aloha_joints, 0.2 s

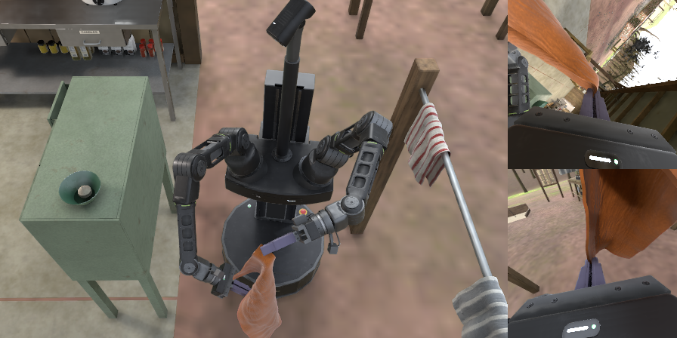R joints 10 49 -2 90 54 56 -134, 590 -53 919, 13 86 -49, 99 -14 2, 3. L joints -3 15 11 83 56 45 36, 630 -15 1382, 49 -85 -18, 50 11 86, 3. Torso joints 589. Camera 1128 2 2424, -59 -6 -81, -13 99 1
[-0.044, 0.257, 0.199, 1.457, 0.978, 0.780, 0.622, 0.03, 0.179, 0.861, -0.040, 1.562, 0.948, 0.986, -2.338, 0.03, 0.589]

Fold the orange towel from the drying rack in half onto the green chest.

[-0.054, 0.260, 0.193, 1.452, 0.986, 0.787, 0.727, 0.00, 0.209, 0.730, -0.049, 1.697, 0.967, 0.923, -2.374, 0.00, 0.589]
